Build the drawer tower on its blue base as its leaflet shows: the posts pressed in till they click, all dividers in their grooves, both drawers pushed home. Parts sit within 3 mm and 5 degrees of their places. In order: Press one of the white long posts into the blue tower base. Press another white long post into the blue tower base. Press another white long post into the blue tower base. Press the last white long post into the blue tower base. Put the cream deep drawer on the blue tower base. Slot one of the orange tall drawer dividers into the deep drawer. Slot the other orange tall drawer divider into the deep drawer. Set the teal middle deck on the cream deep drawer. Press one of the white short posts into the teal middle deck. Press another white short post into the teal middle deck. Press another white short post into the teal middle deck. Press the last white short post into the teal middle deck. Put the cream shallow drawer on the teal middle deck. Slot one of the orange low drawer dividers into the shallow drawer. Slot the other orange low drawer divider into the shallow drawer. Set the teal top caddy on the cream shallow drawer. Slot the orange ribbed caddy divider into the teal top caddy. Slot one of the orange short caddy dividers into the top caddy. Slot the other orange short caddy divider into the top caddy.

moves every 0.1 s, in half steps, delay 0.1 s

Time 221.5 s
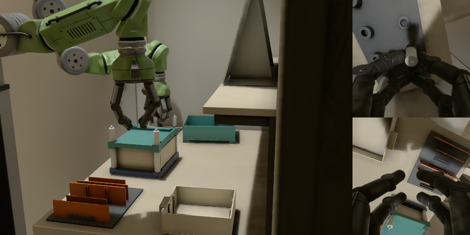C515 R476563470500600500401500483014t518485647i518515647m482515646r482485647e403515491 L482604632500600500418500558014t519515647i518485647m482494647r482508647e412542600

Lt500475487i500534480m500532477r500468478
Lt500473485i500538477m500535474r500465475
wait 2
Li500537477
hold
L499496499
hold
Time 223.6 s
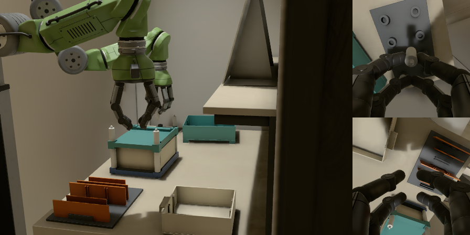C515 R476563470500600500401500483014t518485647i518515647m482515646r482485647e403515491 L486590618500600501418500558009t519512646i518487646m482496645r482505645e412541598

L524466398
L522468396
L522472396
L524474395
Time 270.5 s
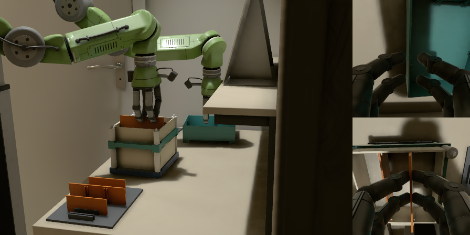C515 R479578534501600503470503405000t518494645i518506645m482506645r482494645e405524508 L530594591502599513514487598015t519516647i518485646m482485646r482515646e451526590

R500524497t500523487m500466475
R501518499500500497500
R500514497t500518491i500472482m500473483r500527484
Rt500506497i500490495m500490495r500510495
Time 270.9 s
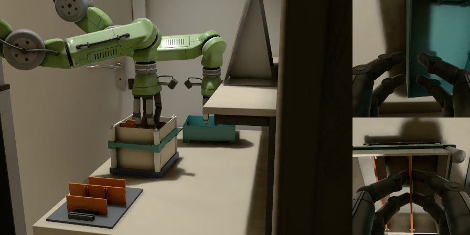C515 R479583534502600503470503405000t518493646i518506645m482506645r482493645e405526508 L529594591502599513514487598015t519516647i518485646m482485646r482515646e451526590

R500500497500500500500t500500499i500501500m500501500r500500501
Rt500499499i500501500m500501500r500499500
Rt500499500i500501500m500501500r500499500
Rt500498500i500501500m500501500r500498500
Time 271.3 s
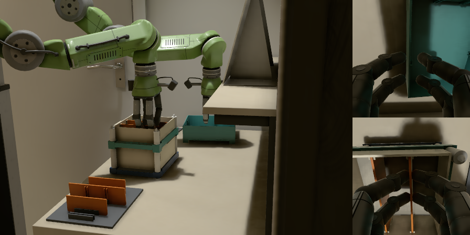C515 R479584534502600502470503405001t518491646i518508646m482508645r482491646e405526508 L530594591502599513514487598015t519516647i518485646m482485646r482515646e452526590

Rt500497500i500503500m500503500r500497500
Rr500497499
Rt500498500i500504500m500503500r500498500
R497498500t500498500m500503500r500498500 L497500500
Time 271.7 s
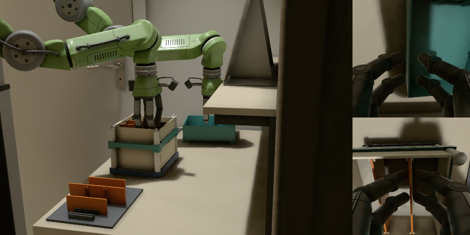C515 R480584534502600502470503405007t518488646i518511646m482511645r482488646e405526508 L530594591502599513514487598015t519516647i518485646m482485646r482515646e451526590

R497492500t500498501i500503501m500503501r500498501 L497512500
R497484500r500498501 L497526500
R497476500 L499532501
R496468496i500501500 L497532500t500496500i500502500m500503500r500497500
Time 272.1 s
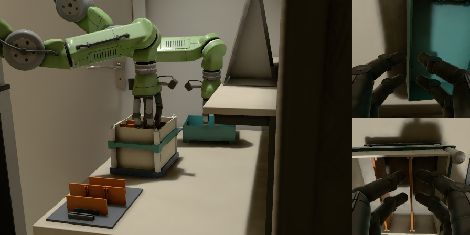C515 R479582534502600503470503405012t518486647i518514647m482514646r482487646e405525508 L530598591501599513514487598015t519516647i518485646m482485646r482515646e452526590

R492460483r500499500 L497524500t500495500i500504500m500505500r500496500
R483458464 L497514497t500495500r500496500
R470476433499498501500 Lt500495500i500504500m500505500r500496500
R460500407 L496500498t500495500i500504500m500505500r500496500
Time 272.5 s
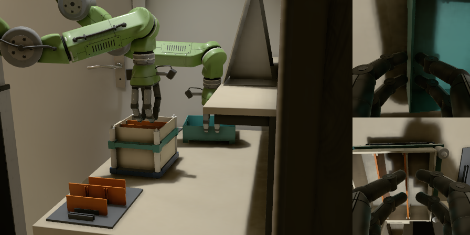C515 R478574529502600503470503405012t518486647i518514647m482514646r482486647e401523505 L530603591501599513514487598006t519510647i518488646m482489646r482512646e453526590

R456518397499498501500 Lt500495500i500504500m500505500r500496500
R456530397 Lt500499500i500504500m500501500r500495500
R457540399497498503500e454508479 Lt500500499i500505500m500500499r500495500
R458546400e460508485 Lt500492496i500509496m500511495r500491496
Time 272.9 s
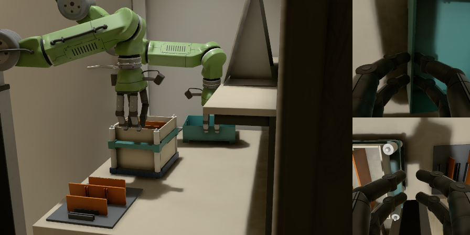C515 R468579505501600502472502404012t518486647i518515647m482514646r482486647e390525499 L530602591502599513514487598001t519508647i518492647m482491647r482508647e453525590

R458548403e465510488 Lt500481490i500522487m500526486r500478487
R458550406497498500500e468512491 Lt500473484i500534476m500536476r500466476
R461552409 Lt500472483i500535475m500537475r500465475
R463552417497498500500
